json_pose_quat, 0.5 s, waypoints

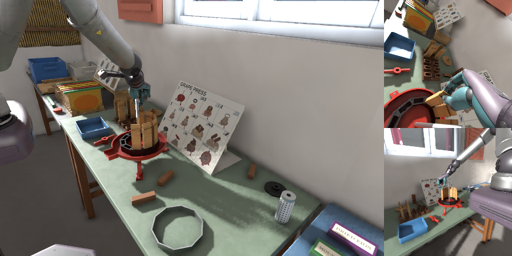R 523 76 214, 10 1 -100, 54 84 6, 1, tips 15 38 124, 23 55 125, 6 55 125, -11 43 56, -22 42 51. Base. Camera 160 -727 569, 56 69 -46, 79 -61 5
{"arm": {"position": [0.523, 0.076, 0.214], "rotation": [0.044, 0.282, 0.958, 0.019], "gripper": 0.001, "thumb": [0.015, 0.038, 0.124], "index": [0.023, 0.055, 0.125], "middle": [0.006, 0.055, 0.125], "ring": [-0.011, 0.043, 0.056], "little": [-0.022, 0.042, 0.051]}, "base": [0.000, 0.000, 0.000]}

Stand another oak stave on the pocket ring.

{"arm": {"position": [0.529, 0.072, 0.204], "rotation": [0.019, 0.282, 0.959, 0.027], "gripper": 0.000, "thumb": [0.017, 0.059, 0.115], "index": [0.021, 0.044, 0.120], "middle": [0.005, 0.044, 0.120]}}
